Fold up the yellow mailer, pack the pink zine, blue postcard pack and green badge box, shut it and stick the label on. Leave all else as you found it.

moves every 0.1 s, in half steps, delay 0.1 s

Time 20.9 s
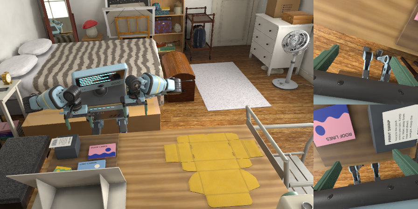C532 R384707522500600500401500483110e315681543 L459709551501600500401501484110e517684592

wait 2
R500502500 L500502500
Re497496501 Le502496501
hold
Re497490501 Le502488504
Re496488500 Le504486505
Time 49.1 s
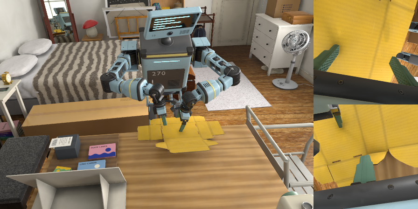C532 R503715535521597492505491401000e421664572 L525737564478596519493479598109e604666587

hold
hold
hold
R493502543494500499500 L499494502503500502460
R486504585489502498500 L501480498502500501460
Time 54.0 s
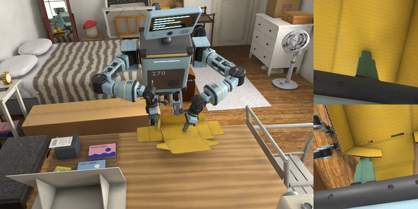C532 R493728559517598502509500400000e409670577 L532740549465594496492501600000e613670592

R560492520
R554498535
R542508546
R531514549
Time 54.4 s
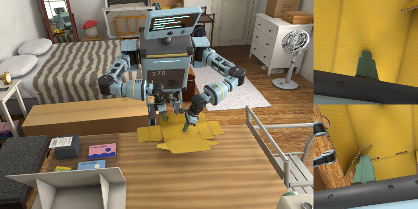C532 R504728566517598502509500400000e418671574 L532740549465594496492501600000e613670592

R518512532
R505500508e504494498
R491472492
R477444488500500496500
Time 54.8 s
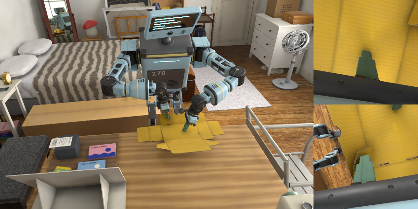C532 R506726569518598502509500400000e419670573 L532740549465594496492501600000e613670592

R453436493497500493500
R428448496495500492500
R409476485493502491500
R397502469492502493500e398494557
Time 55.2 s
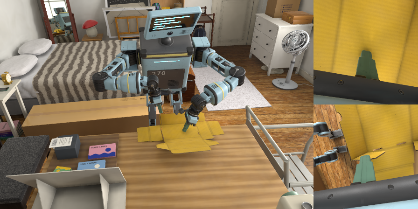C532 R495716568522597498509496400000e408665577 L532740549465594496492501600000e613670592

R394522467492502493500
R395534469493502491500
R400550480496502491500
R405562487499500490500
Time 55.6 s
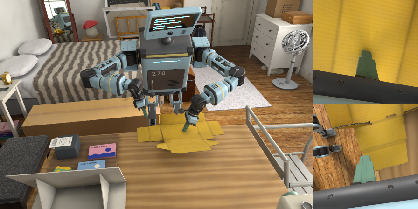C532 R472721561528596493507490401000e386666591 L532740549465594496492501600000e613670592

R411574493501500491500
R422574497501500491500
R452548499
hold
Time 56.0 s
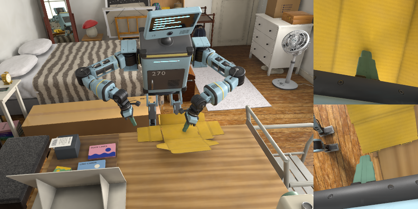C532 R453736560535593493506490401000e373671608 L532740549465594496492501600000e613670592

hold
hold
hold
hold
R509526496501500494500
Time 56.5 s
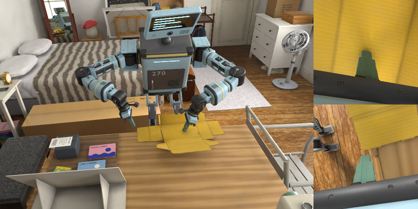C532 R453736560535594493506490401000e373671608 L532740549465594496492501600000e613670592

R519552492501498487500e509518493
R523556493501498482500
R525534494501498479500
R527486498502498473500
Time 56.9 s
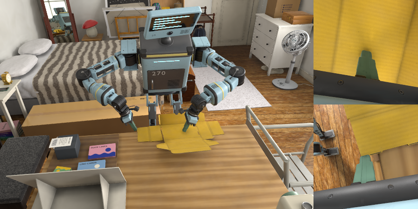C532 R457744559542590494506490401000e374674607 L532740549465594496492501600000e613670593

R532436498503500467500
R544412496504500470500
R551412496503500476500
R553420497502500485500
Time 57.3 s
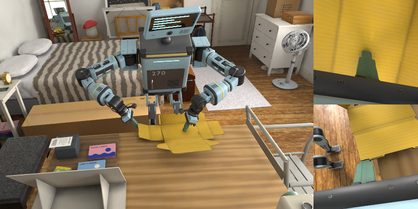C532 R464733559561579496505492400000e373673609 L532740549466594496492501600000e613669593

R557426499501500491500e514482473
R561436499500500504500
R564446501499500518500
R568456504497500528500
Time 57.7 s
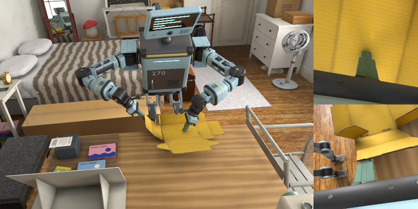C532 R474719559564577497505492400000e375670604 L532740549466594496492501600000e613669593

R570466505495500535500
R573478507495500539500e594462410
R570482505496500537500
R534460497496500526500
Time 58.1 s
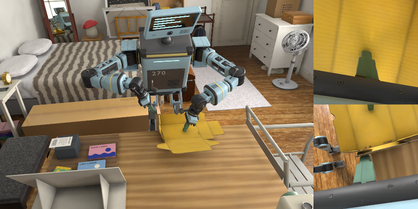C532 R489712561543590494507490401000e391664587 L532740549466594496492501600000e613669593

R496438495499500513500
R490452513505500508500
R509488536510498506500
R536530552512496507500
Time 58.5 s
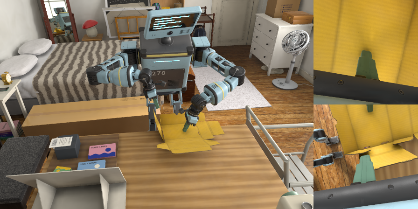C532 R493702562531595494508491401000e400656580 L532740549466594496492501600000e613669593

R555560556512496507500e557520471
R572574539509496505500e573528467
R575568515
R550542502
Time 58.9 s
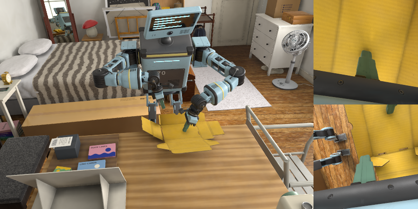C532 R506714573526597503511500401000e416662573 L532740549465594496492501600000e613669593

R517514499
hold
hold
R501510498500500500540
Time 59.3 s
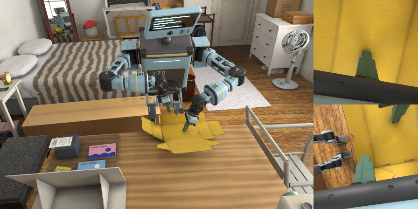C532 R510718573526597503511500401000e418663573 L532740549465594496492501600000e613669593

R500518500500500500540
R500522500500500500540
R500522500500500500540
R502526501500500500540
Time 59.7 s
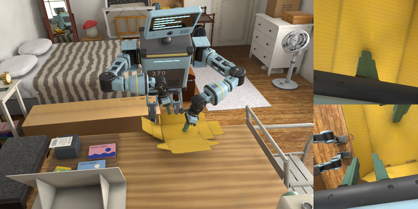C532 R510720573526597503511500401037e419665573 L532740549465594496492501600000e613669593

R502532501500500500534
R500546500
R500556493
R502546478
